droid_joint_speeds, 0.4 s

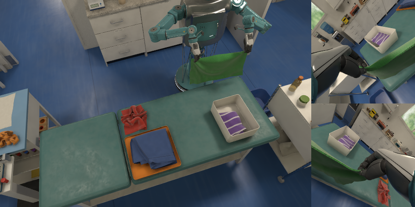R joints 93 53 -72 127 61 -91 70, 477 -194 1052, 0 0 -100, 100 0 0, 0, tips 12 45 122, 22 52 125, 3 55 125. L joints 67 41 -40 127 48 -110 57, 478 197 1052, 1 0 -100, -100 0 -1, 1, tips 8 -42 122, 17 -58 125, 4 -59 125. Torso joints 292. Base. Camera 1585 -625 2253, -54 4 -84, 18 98 -7

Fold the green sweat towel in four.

[0.00, -0.01, 0.00, -0.01, 0.00, 0.00, 0.00, 1.00, 0.000, 0.000, 0.000, 0.000, 0.000, 0.000, 0.000, 0.000, 0.000, 0.00, 0.00, 0.00, -0.01, 0.00, 0.01, -0.01, 1.00, 0.000, 0.000, 0.000, 0.000, 0.000, 0.000, 0.000, 0.000, 0.000, 0.000, -0.088, 0.022, 0.266]
